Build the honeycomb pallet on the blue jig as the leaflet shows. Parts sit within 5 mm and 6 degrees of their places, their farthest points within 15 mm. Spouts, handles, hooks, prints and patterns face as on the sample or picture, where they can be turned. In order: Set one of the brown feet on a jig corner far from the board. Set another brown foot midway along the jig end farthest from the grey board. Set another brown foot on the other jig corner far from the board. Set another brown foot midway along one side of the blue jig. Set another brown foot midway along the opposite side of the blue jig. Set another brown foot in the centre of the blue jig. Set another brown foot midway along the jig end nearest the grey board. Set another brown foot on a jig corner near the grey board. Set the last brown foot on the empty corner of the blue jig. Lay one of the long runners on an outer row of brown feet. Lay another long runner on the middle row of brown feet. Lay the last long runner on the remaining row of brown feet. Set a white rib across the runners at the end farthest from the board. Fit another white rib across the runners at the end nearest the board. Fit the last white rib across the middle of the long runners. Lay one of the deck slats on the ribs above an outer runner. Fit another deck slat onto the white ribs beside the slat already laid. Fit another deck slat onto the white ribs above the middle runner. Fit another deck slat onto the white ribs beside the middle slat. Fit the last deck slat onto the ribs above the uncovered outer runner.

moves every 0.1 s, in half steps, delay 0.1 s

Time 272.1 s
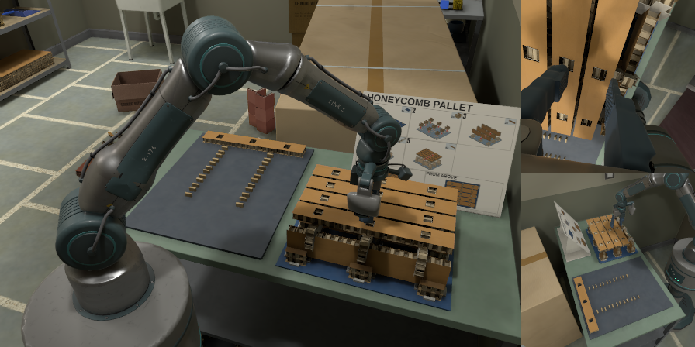C535 R555678452501600502462502408061e477563427

R489516535496500502500
R492526518
R496526506
R497522499
R497518497
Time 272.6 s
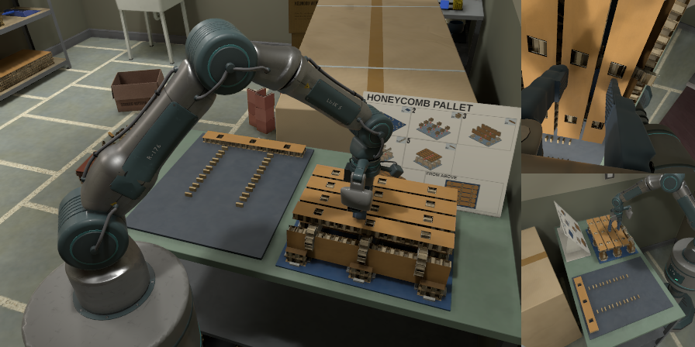C535 R553684459500600499462499408061e479565433

R497514499
R497510499
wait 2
R497502499
R497492499
R494474502
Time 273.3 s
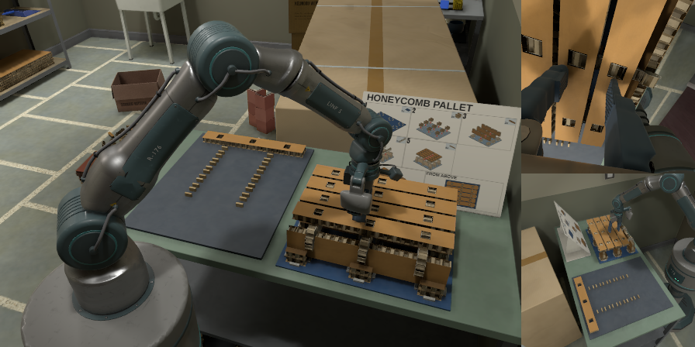C535 R553685459500600499462499408061e480566433

R490456508
R478458531
R468472552502500499503
R457490574
R449500586
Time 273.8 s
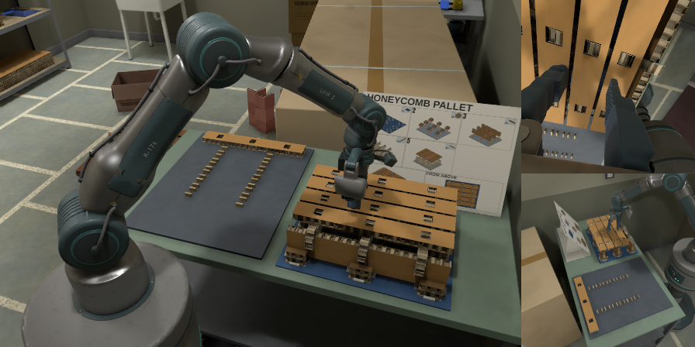C535 R550678463500600500462500408061e474562435

R446506594500498500500
R446504594
R446504591
R446504591
R446506591503500501503
